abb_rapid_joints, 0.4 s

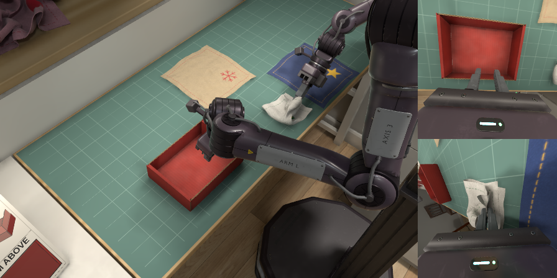R joints 22 42 -71 76 -35 10 -78, 342 -95 26, 0 69 -72, -7 -72 -69, 2. L joints -18 8 21 104 -66 -66 -131, 364 297 118, 21 -8 -97, -1 -100 8, 30. Torso joints 922. Base. Camera -25 783 979, 39 -47 -79, -74 -67 3
T_ROB_R: MoveAbsJ [22.4,41.9,-71.1,75.5,-35.3,9.8,-77.9], vmax, fine, tool0;
T_ROB_R: g_MoveTo 2.5;
T_ROB_L: MoveAbsJ [-17.7,8.5,20.9,104.4,-65.7,-65.8,-131.1], vmax, fine, tool0;
T_ROB_L: g_MoveTo 30.0;
Set_torso [922.0];
Set_base [0.0,0.0,0.0];

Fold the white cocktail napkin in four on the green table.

T_ROB_R: MoveAbsJ [22.5,41.7,-71.2,74.2,-35.4,11.3,-78.5], vmax, fine, tool0;
T_ROB_R: g_MoveTo 0.0;
Set_base [0.0,-0.1,0.0];
